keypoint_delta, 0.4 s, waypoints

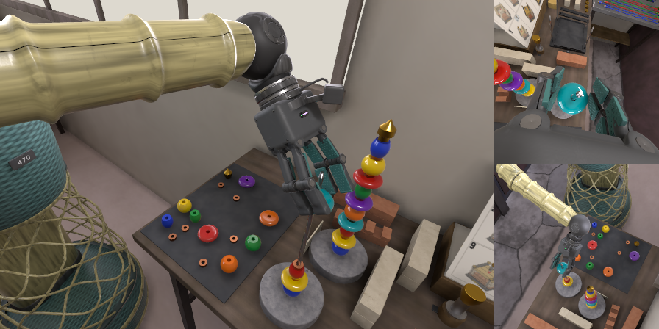R 121 276 290, 46 75 -48, -71 -1 -70, 53. Camera 605, 2 61 79, 100 -3 0

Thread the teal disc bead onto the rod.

R499599500497500497504500504
